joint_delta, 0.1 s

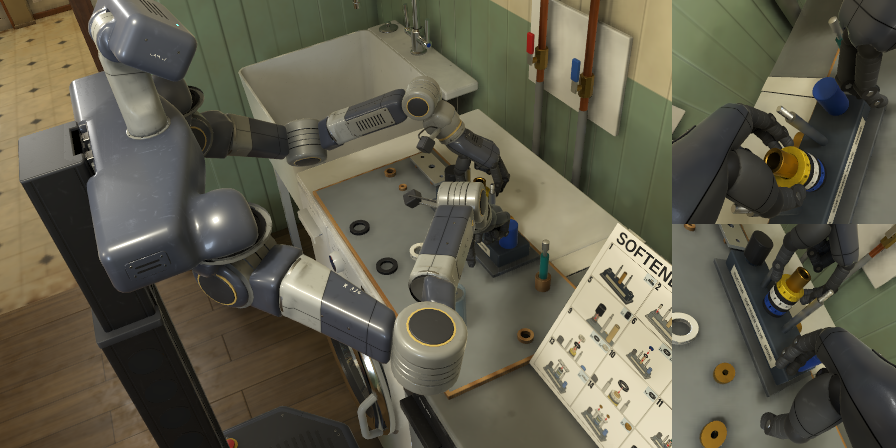R joints 49 82 -92 96 75 -52 10, 530 -128 954, 0 0 -100, 77 64 0, 51, tips 15 13 125, 24 79 126, 7 80 125, -9 40 66, -21 39 59. L joints 10 62 -48 69 45 -76 -1, 615 4 973, 0 1 -100, -77 64 0, 41, tips 15 -18 125, 24 -74 125, 6 -74 125, -10 -42 56, -22 -42 51. Torso joints 588. Base. Camera 44 -940 1839, 20 74 -64, 92 -37 -15

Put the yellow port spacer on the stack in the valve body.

Rt500500500i500500500m500500500r500500500l500500499 L499501501502500497502505t500503500i500497500m500496500r500500500l500500500
